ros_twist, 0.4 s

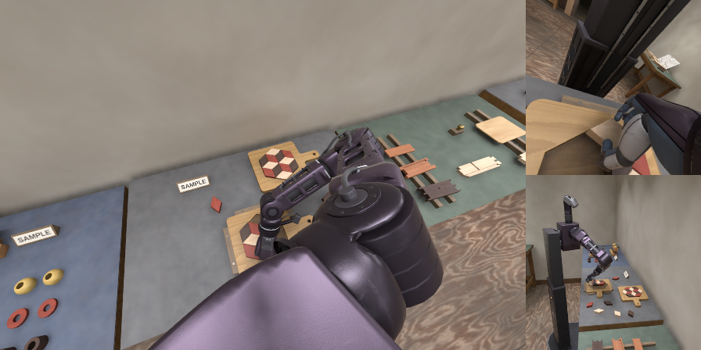R 170 -139 40, -5 -3 -100, -63 78 0, 22, tips 14 15 91, 14 61 92, 5 38 53, -9 36 47, -18 35 43. Base. Head -40 57. Camera 103 -48 704, 41 -34 -84, -64 -77 0

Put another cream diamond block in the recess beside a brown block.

twist: {linear: {x: 0.000, y: 0.004, z: -0.025}, angular: {x: 0.00, y: -0.03, z: 0.00}}
gripper: {position: 0.006}
thumb: {thumb_x: 0.000, thumb_y: 0.000, thumb_z: 0.000}
index: {index_x: 0.000, index_y: 0.000, index_z: 0.000}
middle: {middle_x: 0.000, middle_y: 0.000, middle_z: 0.000}
ring: {ring_x: 0.000, ring_y: 0.000, ring_z: 0.000}
little: {little_x: 0.000, little_y: 0.000, little_z: 0.000}
cmd_vel: {linear: {x: 0.000, y: 0.000}, angular: {z: 0.000}}
head: {pan: 0.00, tilt: 0.00}
